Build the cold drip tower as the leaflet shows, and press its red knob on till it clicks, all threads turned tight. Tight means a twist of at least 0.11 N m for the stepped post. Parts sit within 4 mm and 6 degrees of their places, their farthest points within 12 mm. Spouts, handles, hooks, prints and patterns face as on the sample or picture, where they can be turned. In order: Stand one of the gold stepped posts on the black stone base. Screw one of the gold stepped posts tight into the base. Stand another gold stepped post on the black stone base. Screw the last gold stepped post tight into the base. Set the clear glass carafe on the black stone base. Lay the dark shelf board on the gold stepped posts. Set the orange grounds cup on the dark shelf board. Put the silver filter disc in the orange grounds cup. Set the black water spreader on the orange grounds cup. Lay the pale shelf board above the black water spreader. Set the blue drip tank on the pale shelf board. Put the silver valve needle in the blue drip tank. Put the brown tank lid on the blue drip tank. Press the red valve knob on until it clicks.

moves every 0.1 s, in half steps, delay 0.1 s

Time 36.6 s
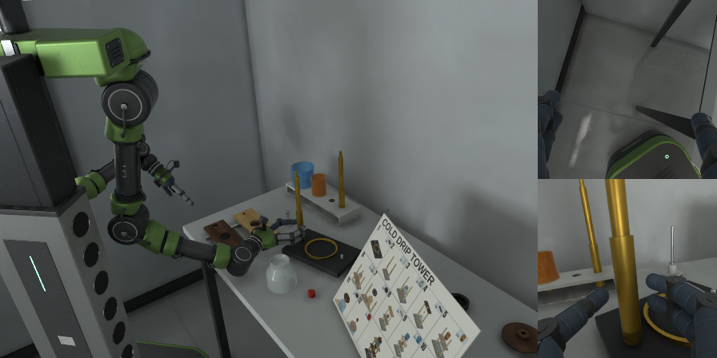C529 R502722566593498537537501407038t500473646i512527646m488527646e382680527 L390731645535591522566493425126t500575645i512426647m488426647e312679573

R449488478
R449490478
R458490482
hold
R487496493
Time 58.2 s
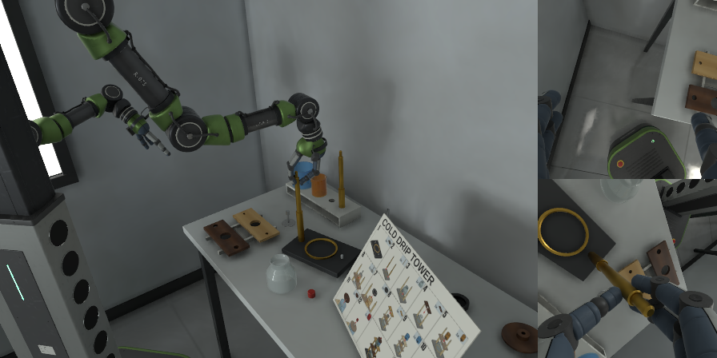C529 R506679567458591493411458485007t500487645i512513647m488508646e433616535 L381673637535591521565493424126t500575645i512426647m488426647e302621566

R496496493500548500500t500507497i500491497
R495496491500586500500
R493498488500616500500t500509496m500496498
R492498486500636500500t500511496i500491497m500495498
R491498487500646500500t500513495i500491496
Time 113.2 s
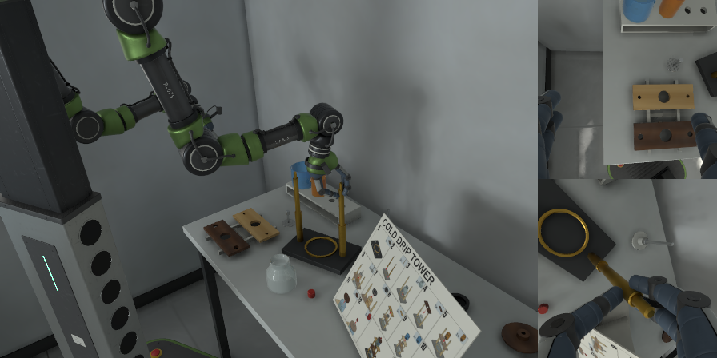C529 R534679544541590510588457523006t500488645i512510646m488511646e445623514 L441673625539591512543493410126t500575645i512426647m488426647e347621576

R500496512503648501500
R501496511503648501500
R505496509502648499500
R504496507502648499500
R506496506502646499500
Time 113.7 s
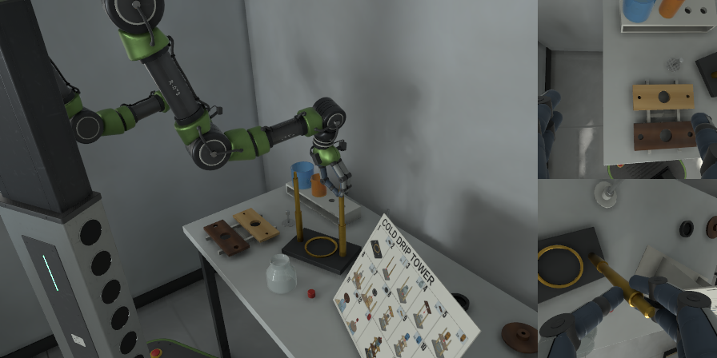C529 R535679545527590467557457430006t500488645i512511646m488512646e449621517 L441673625539591512543493410126t500575645i512426647m488426647e347621576

R506496503502646499500
R507496501502646499500
R507496496502648499500
R506496494500648500500
R505496493500636500500
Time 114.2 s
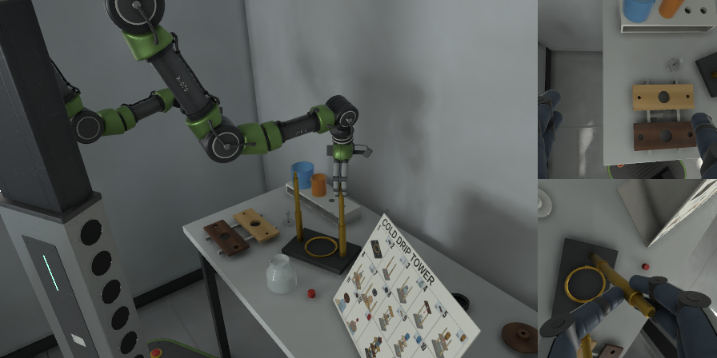C529 R536679545485591461469458415006t500488645i512511646m488512646e458618520 L441673625539591512543493410126t500575645i512426647m488426647e347621576

R502496495499612498500
R500496496499580498500
hold
R496496497500520500500
hold
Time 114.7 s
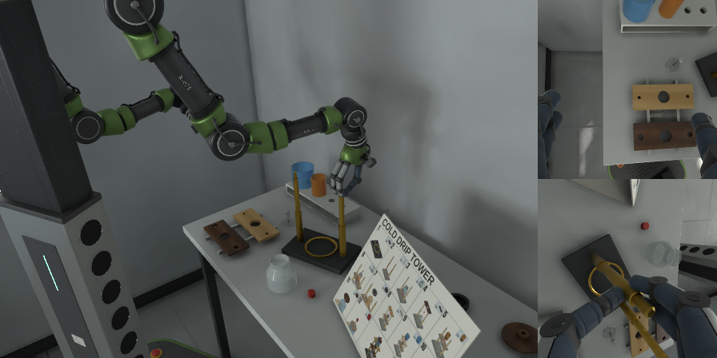C529 R537679545465591477424458450006t500488645i512511646m488512646e461617520 L441673624539591512543493410126t500575645i512426647m488426647e347621576

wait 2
Rt500510496i500494498m500492497
Rt500503499i500498499m500497499
Rt500499500i500501500m500501500
Rt500498500i500502500m500502500
Rt500497500i500503500m500504500
Rt500496500i500505500m500505500
Rt500491500i500510500m500509500
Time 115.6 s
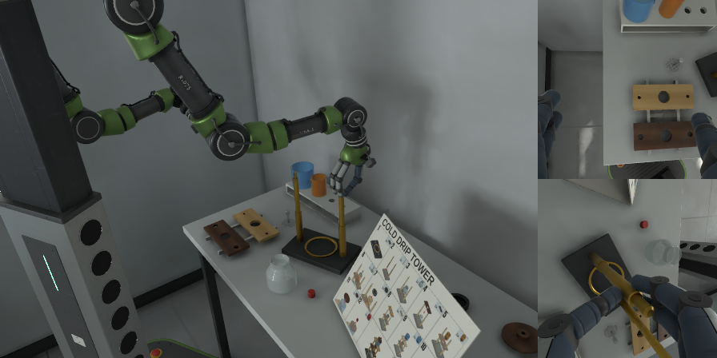C529 R537679545464591478423458452011t500486646i512513647m488514647e461617520 L441673624539591512543493410126t500575645i512426647m488426647e347621576

Rt500491500i500510500m500506500
Rt500494500i500506500
R497498499t500498500i500502500
R497498499500496500500
R496498500500478500500t500501500i500499500
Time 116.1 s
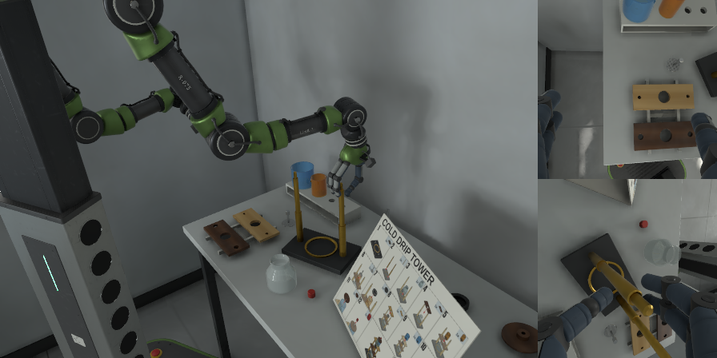C529 R537679545464591478423458452028t500477646i512522647m488521647e461617520 L441673625539591512543493410126t500575645i512426647m488426647e347621576

R495498503500452500500
R491498505499414498500
R489498504499384498500
R484498504500364500500
R486496503500356500500
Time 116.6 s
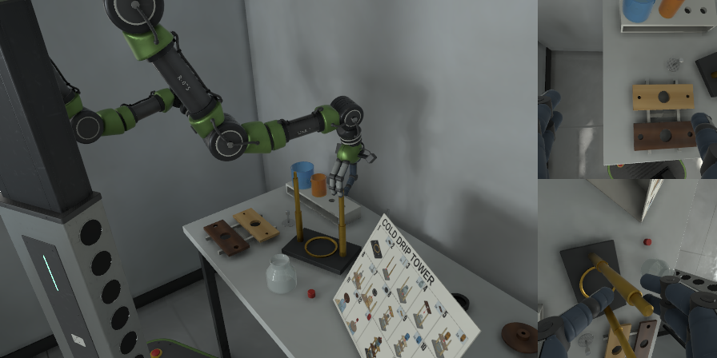C529 R536679545476591465448458426027t500477646i512522647m488521647e459618520 L441673625539591512543493410126t500575645i512426647m488426647e347621576

R487496501500354500500
R488498500500354500500
R487500498500352500500
R488498495501352502500
R487498493501352502500
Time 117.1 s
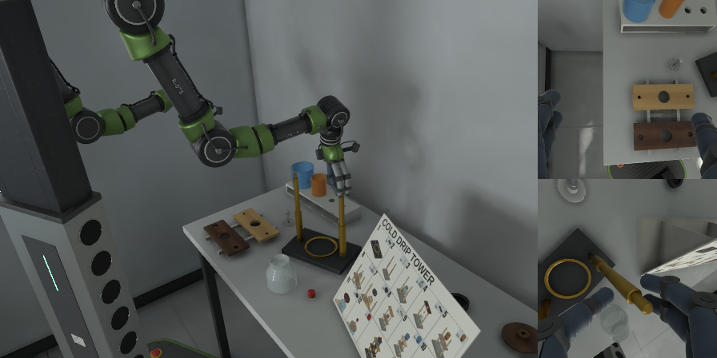C529 R535679545517590461535457417027t500478646i512521647m488521647e452621518 L441673624539591512543493410126t500575645i512426647m488426647e347621576

R491498491501354502500
R492498490500354500500
R494498489500354500500
R496498489498352501500
R499498489498352501500
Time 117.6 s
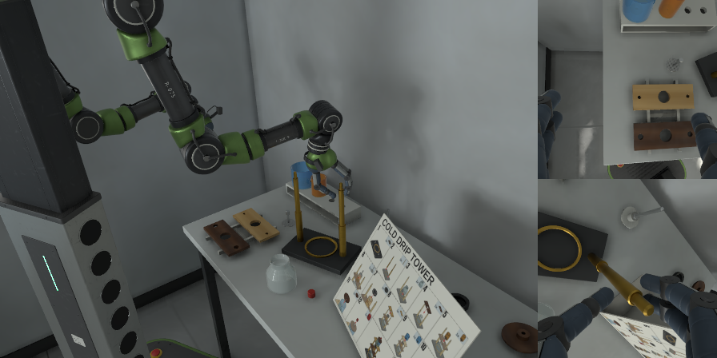C529 R534679544543590495589457488027t500478646i512521647m488521647e445623515 L441673624539591512543493410126t500575645i512426647m488426647e347621576

R500500488498352501500
R501500490498352501500
R504498491500352500500
R505498493500352500500
R506496494499352498500
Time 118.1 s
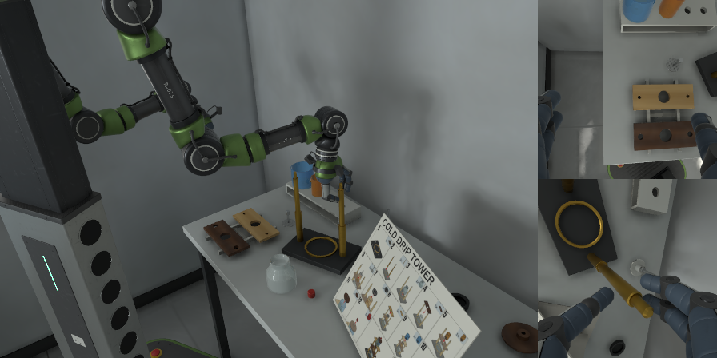C529 R535679543526590534556457571027t500478646i512521647m488521647e447622513 L441673625539591512543493410126t500575645i512426647m488426647e347621576

R505498497497352499500
R506498499497352499500
R507498501497354499500
R508496502499354498500
R506498506499354498500
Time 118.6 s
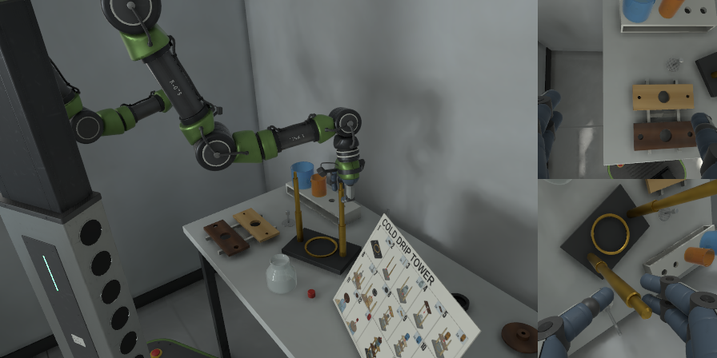C529 R536679543485590540467457584027t500478646i512521647m488521647e455620515 L441673625539591512543493410126t500575645i512426647m488426647e347621576

R504496507499352498500
R502498508499356498500
R502498508499376498500
R501498506499402498500
R499498503500438500500
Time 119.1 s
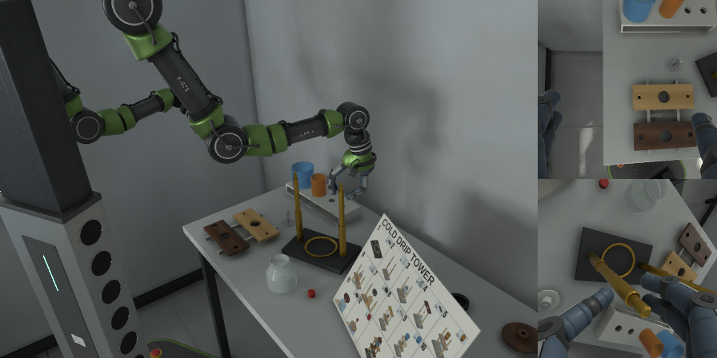C529 R537679544459591511413458525027t500478646i512521647m488521647e461617518 L441673625539591512543493410126t500575645i512426647m488426647e347621576

hold
hold
hold
hold
hold
Rt500505500i500495500m500495500
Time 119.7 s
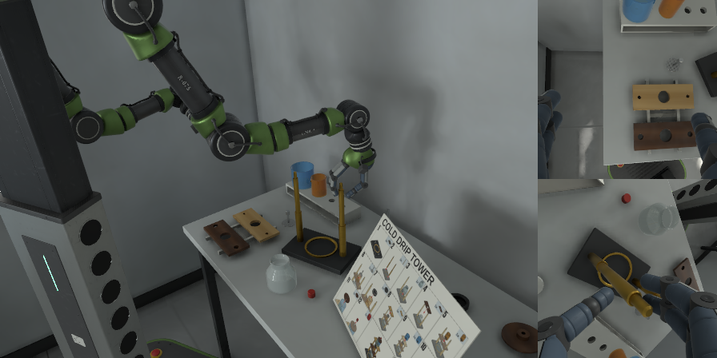C529 R537679544458591496410458493027t500478646i512521647m488521647e462617519 L441673624539591512543493410126t500575645i512426647m488426647e347621576

hold
Rt500505500i500495500m500495500
Rt500505500i500495500m500494500
Rt500505500i500495500m500495500
Rt500505500i500495500m500494500
Rt500501500i500495500m500494500
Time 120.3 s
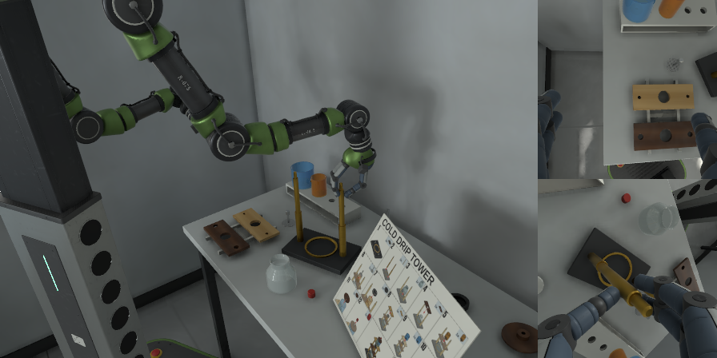C529 R537679544458591497410458493013t500484646i512515647m488514647e462617519 L441673625539591512543493410126t500575645i512426647m488426647e347621576

Ri500498500m500494500
Rt500504498i500498499m500498499
Rt500510496i500495497m500495497
Rt500515494i500491496m500492496
Ri500490496m500491496
R497496499500512500500
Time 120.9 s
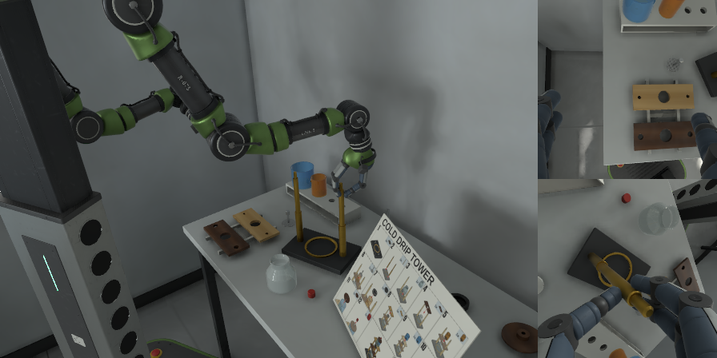C529 R537679544458591497410458493008t500487645i512512646m488510647e462617519 L441673625539591512543493410126t500575645i512426647m488426647e347621576

R496496497500534500500
R496496493502568499500
R495496491502602499500
R492496490500626500500
R490496490500640500500
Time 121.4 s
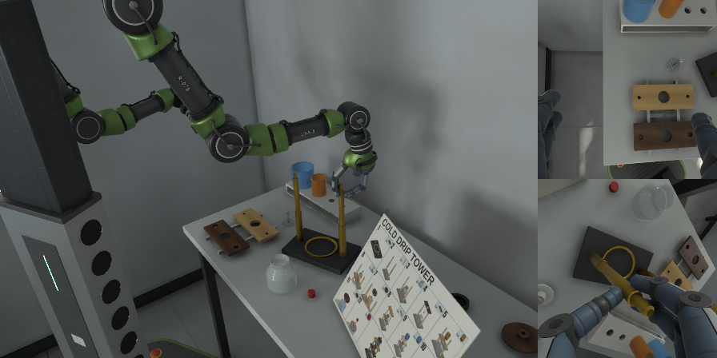C529 R537679544458591506410458513006t500487645i512512646m488509646e461617518 L441673625539591512543493410126t500575645i512426647m488426647e347621576

R488496491500646500500
R486496492500648500500
R485496494501648502500
R484496495501648502500
R484496500501648502500
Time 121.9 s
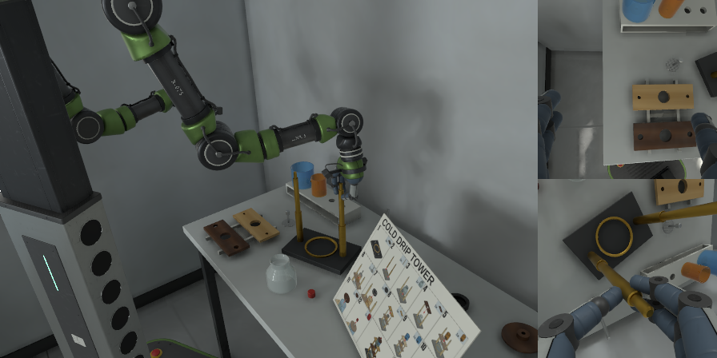C529 R537679543483591539461458582006t500487645i512511646m488509646e454620514 L441673624539591512543493410126t500575645i512426647m488426647e347621576

R483496502499648503500
R482496505501646502500
R484496509501646502500
R485496510501646502500
R488496511501648502500
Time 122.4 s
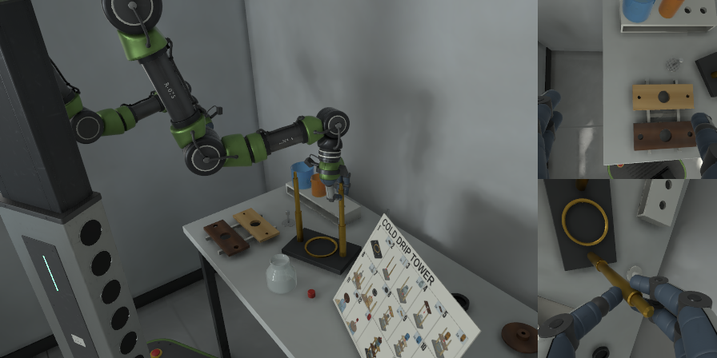C529 R535679543528590532558457569006t500487645i512511646m488509646e446622513 L441673624539591512543493410126t500575645i512426647m488426647e347621576

R489496513503648501500
R492496514503646501500
R494496515503646501500
R499496514503646501500
R501496513502648499500
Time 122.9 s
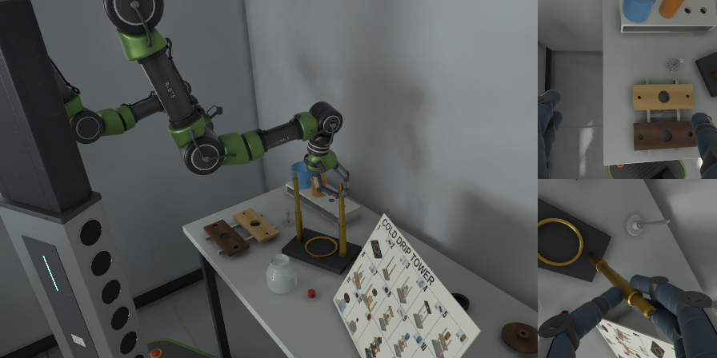C529 R535679544542590493589457486006t500488645i512512646m488509646e446622515 L441673624539591512543493410126t500575645i512426647m488426647e347621576

R504496511502648499500
R505496509502648499500
R507496508502648499500
R507496505502648499500
R508496502502648499500
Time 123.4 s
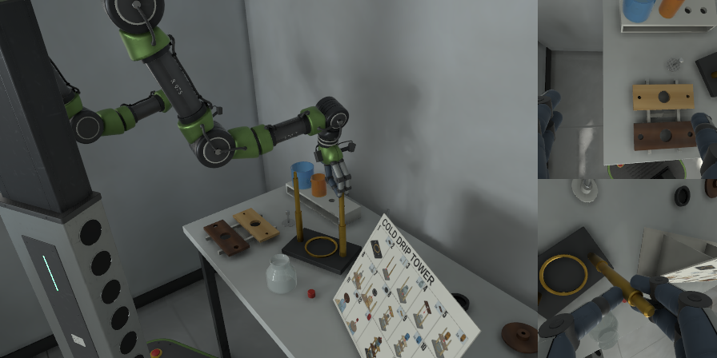C529 R535679545515590460533457416006t500488645i512512646m488509646e453620519 L441673625539591512543493410126t500575645i512426647m488426647e347621576

R509496500502646499500
R507496496502646499500
R506496494501634497500
R504496495501614497500
R503496496499580498500
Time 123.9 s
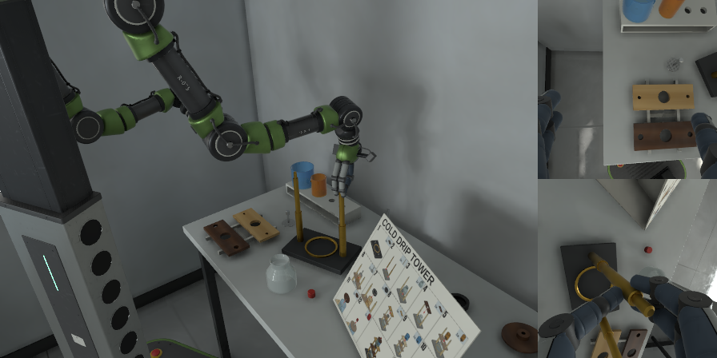C529 R537679545474591467445458428006t500488645i512512646m488509646e460617520 L441673625539591512543493410126t500575645i512426647m488426647e347621576

R499496498500546500500
hold
R497496499
hold
hold
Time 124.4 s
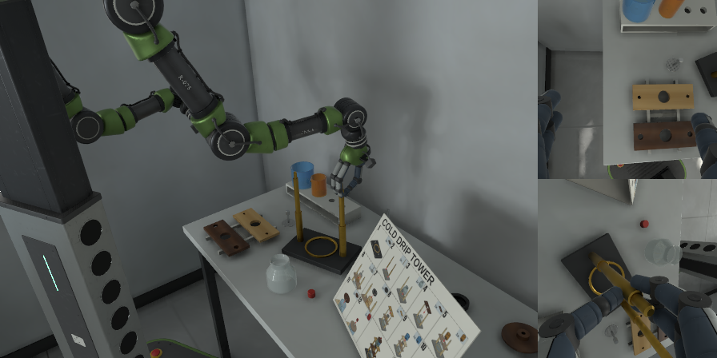C529 R537679545464591478423458452006t500488645i512512646m488509646e462617520 L441673624539591512543493410126t500575645i512426647m488426647e347621576

Rt500506498i500495498m500496498
Rt500499500i500499500m500499500
Rt500498500i500501500m500502500
Rt500497500i500503500m500503500
Rt500497500i500504500m500504500
Rt500492500i500508500m500510500
Ri500509500m500512500
Ri500506500m500508500
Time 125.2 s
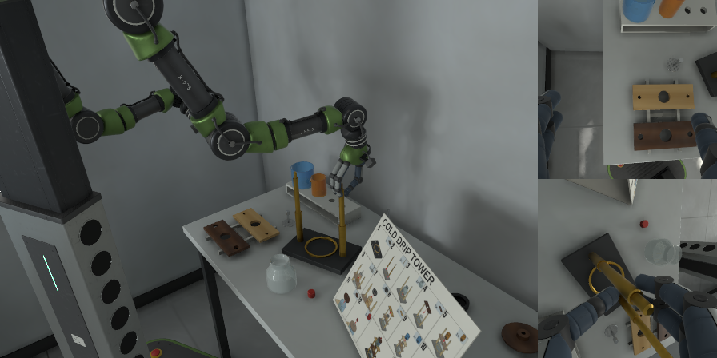C529 R537679545464591478423458452019t500481645i512518647m488516647e462617520 L441673625539591512543493410126t500575645i512426647m488426647e347621576

hold
Ri500500499
R496498500500488500500i500499500
R494498501500466500500
R493498504500432500500
R489496506500398500500
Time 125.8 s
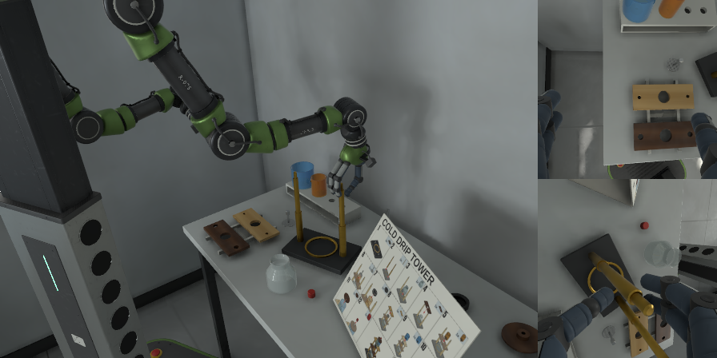C529 R537679545465591477425458450028t500478645i512522646m488522647e462617520 L441673624539591512543493410126t500575645i512426647m488426647e347621576

R487496505500372500500
R486498503500360500500
R485498502502354499500
R487498501502354499500
R487498498500352500500
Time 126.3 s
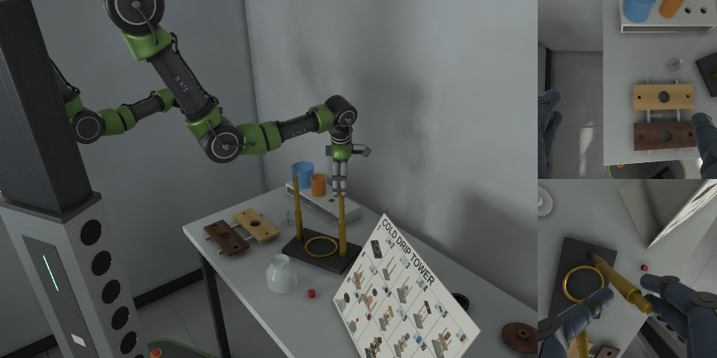C529 R536679545495590457490457410027t500477645i512521647m488522647e456619520 L441673625539591512543493410126t500575645i512426647m488426647e347621576

R488498495500352500500
R490498494500352500500
R489498492500354500500
R491500491500354500500
R492498490498354501500
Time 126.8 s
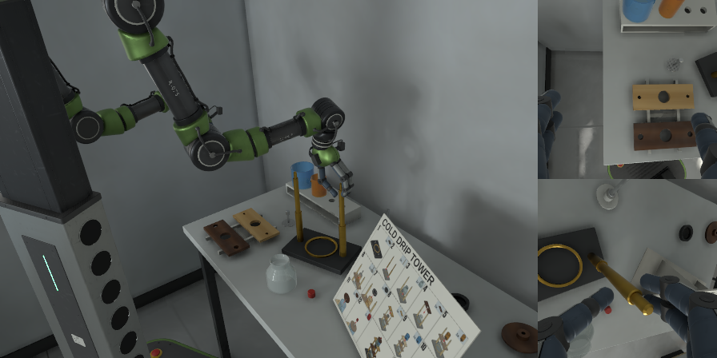C529 R535679545535590474572457445027t500477645i512521647m488522647e448622516 L441673624539591512543493410126t500575645i512426647m488426647e347621576

R496498489498352501500
R499498489498352501500
R499500489498352501500
R501500490498352501500
R501498490498352501500
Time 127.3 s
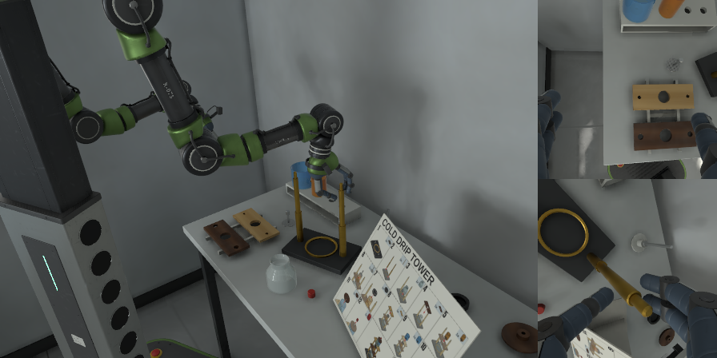C529 R535679544540590516583457534027t500477645i512521647m488522647e445623514 L441673624539591512543493410126t500575645i512426647m488426647e347621576

R504498491498352501500
R506498494498352501500
R507498496498352501500
R508498498498352501500
R508496498499354498500
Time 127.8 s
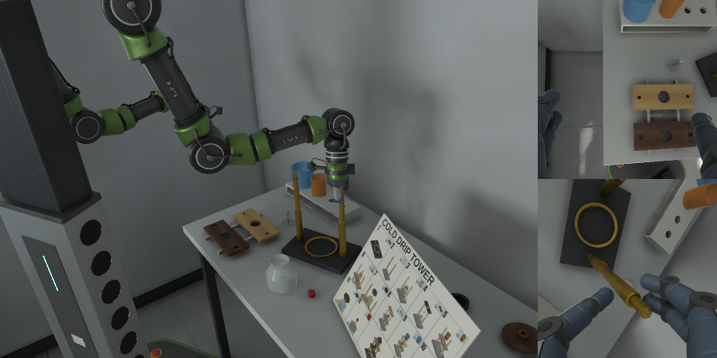C529 R536679543506590542513457589027t500477645i512521647m488522647e451621514 L441673624539591512543493410126t500575645i512426647m488426647e347621576

R507496501499354498500
R505496504499354498500
R504496507499352498500
R504498507499352498500
R502498508499364498500
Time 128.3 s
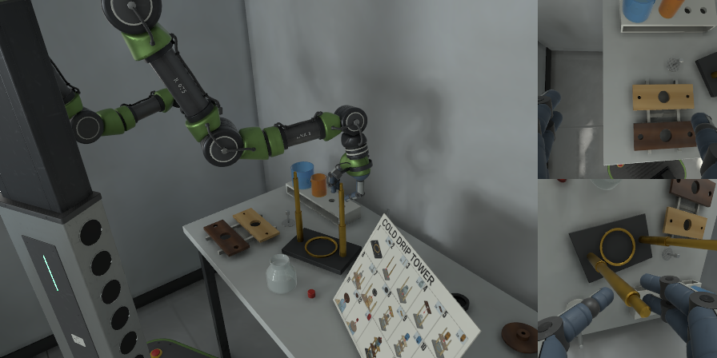C529 R537679544467590527430457557027t500477645i512521647m488522647e459618516 L441673624539591512543493410126t500575645i512426647m488426647e347621576

R501498506499388498500
R500498504500420500500
hold
R498498501502480499500
hold
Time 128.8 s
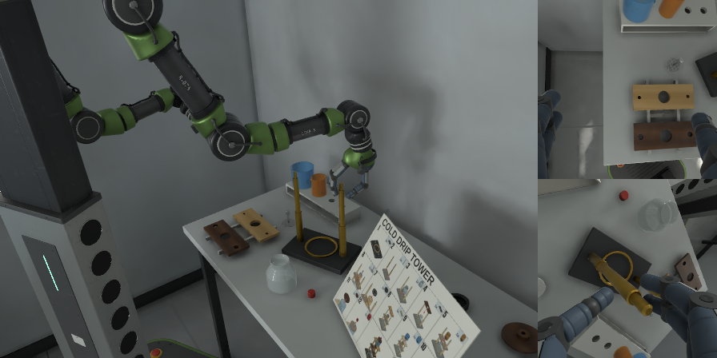C529 R537679544458591497410458495027t500477645i512521647m488522647e462617519 L441673625539591512543493410126t500575645i512426647m488426647e347621576

hold
hold
Rt500504500i500495500m500496500
Rm500495500
Rt500505500i500494500m500495500
Rt500505500i500494500m500495500
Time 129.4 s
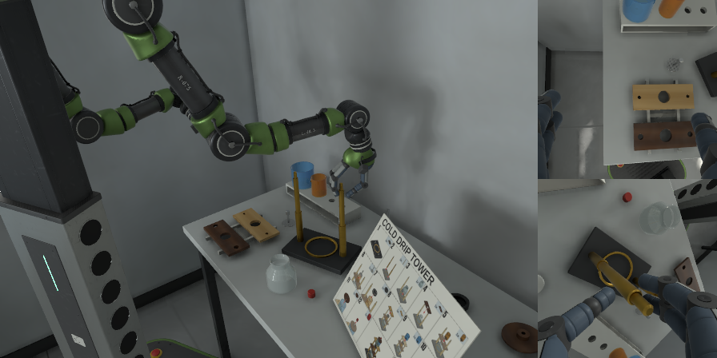C529 R537679545458591497410458493022t500480645i512518647m488520647e462617519 L441673625539591512543493410126t500575645i512426647m488426647e347621576

Rt500505500i500494500m500495500
Rt500505500i500494500m500495500
Rt500505500i500499499m500495500
Rt500499500i500500499m500495500
Rt500499500m500495500
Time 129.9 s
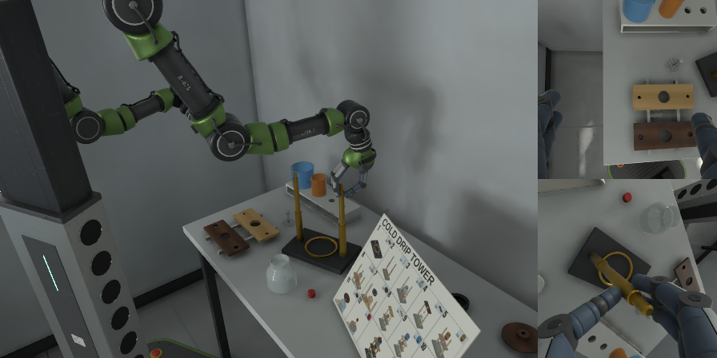C529 R537679544458591497410458493011t500485646i512513648m488513647e462617519 L441673624539591512543493410126t500575645i512426647m488426647e347621576

Rm500494500
Rm500494500
Rt500503499i500498499m500497499
Rt500508497i500494498m500495497
Rt500510496i500492497m500494496
R499498498500504500500
R498496496500524500500m500494497
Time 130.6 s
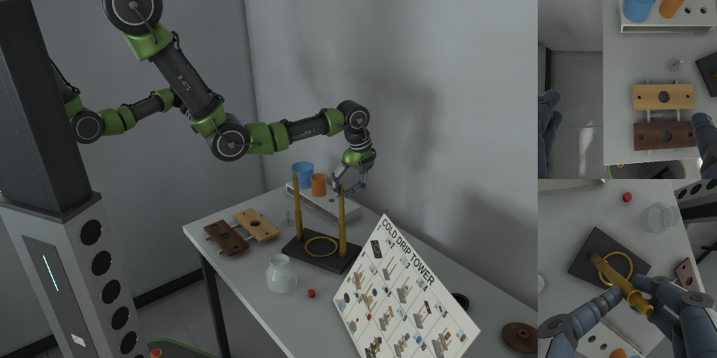C529 R537679545458591497410458493007t500486645i512513646m488508647e462617519 L441673625539591512543493410126t500575645i512426647m488426647e347621576

R497496495500550500500t500508497i500492497m500494497
R495496491500586500500
R494496489500616500500
R491496487500636500500t500509497i500492497m500494498
R489496488500644500500t500510496i500492497
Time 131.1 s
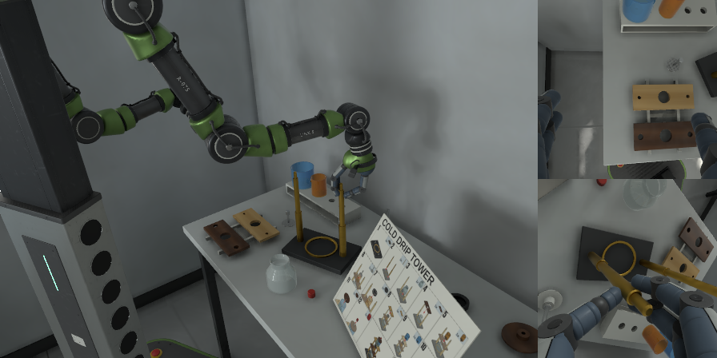C529 R537679544462591517417458536006t500487645i512513646m488507646e461618517 L441673625539591512543493410126t500575645i512426647m488426647e347621576

R487496489500646500500t500512495i500491496m500493497
R484496493500646500500
R484498495501646502500
R483498498501646502500
R482498501501648502500
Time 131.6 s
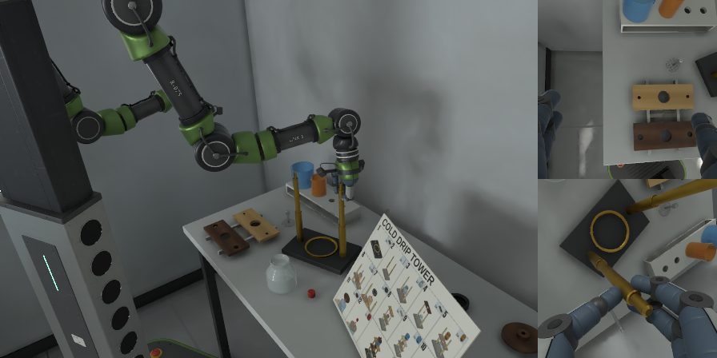C529 R536679543496590542488457590006t500487645i512512646m488506646e453621514 L441673624539591512543493410126t500575645i512426647m488426647e347622576

R481496503501648502500
R483496507501648502500
R484496509501646502500
R486496512501646502500
R487496514503646501500
